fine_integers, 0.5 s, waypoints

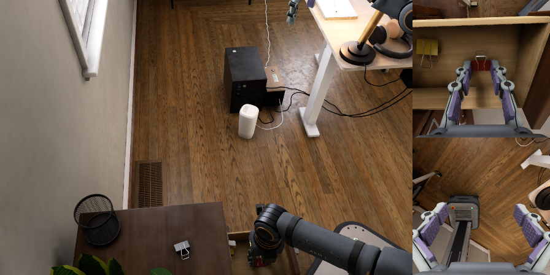R 642 -216 1015, 0 0 -100, 0 -100 0, 106. L 355 353 657, 0 0 -100, -71 -70 0, 31. Camera 251 721 1614, 40 -49 -78, -77 -63 0
64188,-21573,101477,31406,-2,-44,10597,35545,35308,65702,28975,-12132,-63,3134

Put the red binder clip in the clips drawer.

64107,-21606,101511,31415,0,-18,10597,35448,35340,65702,28976,-12129,-49,4446
